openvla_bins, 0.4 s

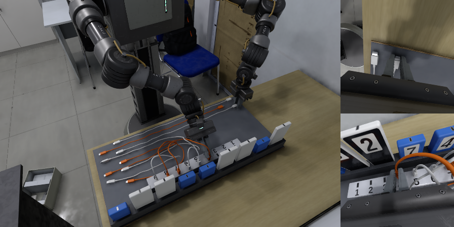R 149 157 802, 35 94 0, -91 34 -25, 8. L 341 -48 1049, 5 67 74, 41 66 -63, 15. Base. Camera 1529, -5 -67 -74

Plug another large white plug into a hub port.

129 138 137 128 128 128 0 128 128 128 128 128 128 0 128 128 128
